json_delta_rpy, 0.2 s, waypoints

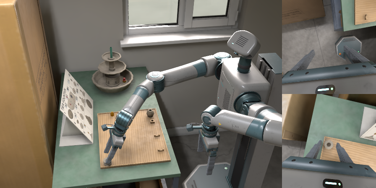R 782 151 64, 37 2 -93, 7 -100 0, 64. L 346 392 233, 0 0 -100, 0 -100 0, 128. Base. Camera 757 1366 1321, -10 -81 -58, -99 12 0

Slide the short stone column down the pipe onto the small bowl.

{"right": {"position": {"x": 0.3, "y": -1.2, "z": -0.9}, "rotation": {"roll": 0.5, "pitch": 0.0, "yaw": -0.4}}, "left": {"position": {"x": 0.0, "y": 0.2, "z": -0.1}, "rotation": {"roll": 0.0, "pitch": -0.1, "yaw": 0.0}}, "base": {"forward": -0.2, "left": 0.7, "turn_left": 0.0}}
